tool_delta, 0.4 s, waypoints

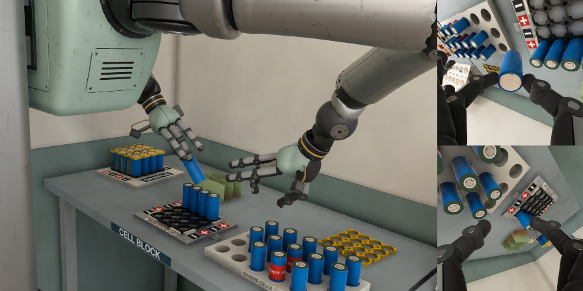R 129 340 927, -42 81 41, -90 -43 -7, 46, tips 0 -33 145, 23 103 129, 0 31 147, -23 101 131. L -66 320 1119, 56 77 -31, -18 48 86, 25, tips 0 23 144, 23 -79 145, 0 -20 146, -23 -79 145. Base. Camera 511, 1 25 97, 100 -5 0

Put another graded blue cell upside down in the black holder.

R564429459537538501501t500500500i500500500m500500500r500502498 L499493524455521490485t500476489i500500500m500538480r500500500 B500500500
